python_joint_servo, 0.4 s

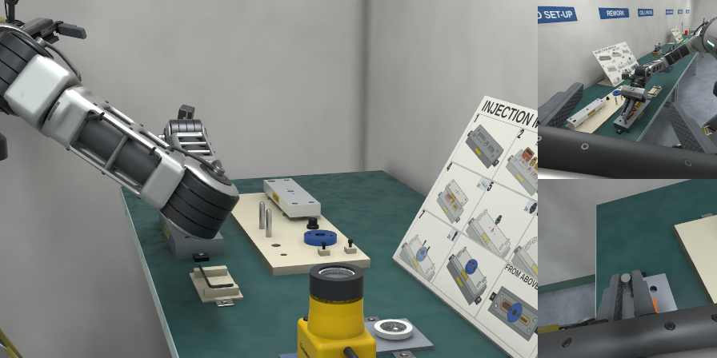R joints 48 38 -70 119 -120 43 -2, 383 42 77, 22 79 -57, 96 -27 0, 14. L joints -13 39 60 128 -41 90 -58, 253 289 318, 34 -94 -7, -89 -29 -35, 110. Torso joints 376. Base. Camera -229 -1406 471, 48 85 -24, 87 -49 0
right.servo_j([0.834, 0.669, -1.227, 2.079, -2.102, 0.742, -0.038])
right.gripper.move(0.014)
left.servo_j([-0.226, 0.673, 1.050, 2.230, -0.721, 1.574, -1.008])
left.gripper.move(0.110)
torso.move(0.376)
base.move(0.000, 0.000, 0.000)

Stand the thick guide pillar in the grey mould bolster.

right.servo_j([0.814, 0.666, -1.238, 2.061, -2.114, 0.723, -0.054])
right.gripper.move(0.000)
